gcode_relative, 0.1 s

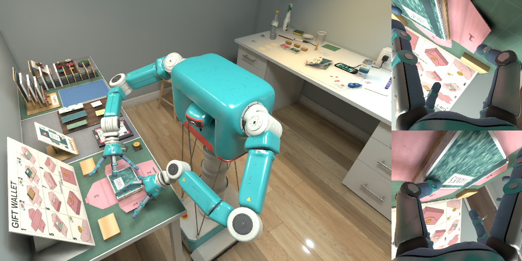R 490 -78 55, 33 66 -67, 4 70 71, 68, tips 0 -40 123, 96 0 109, 0 41 124, -93 0 111. L 465 85 73, 71 -38 -59, -49 34 -80, 87, tips 0 48 123, 90 0 114, 0 -52 123, -92 0 112. Base. Camera 587 664 881, -43 -62 -66, -82 57 0

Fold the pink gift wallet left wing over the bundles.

T1 G91 G1 X0.0 Y0.0 Z0.0 A0.0 B0.0 C0.0 S78.7
T2 G91 G1 X0.2 Y0.3 Z-6.5 A0.0 B0.0 C0.0 S88.0
T2 M100 (thumb) 0.0 3.2 0.0
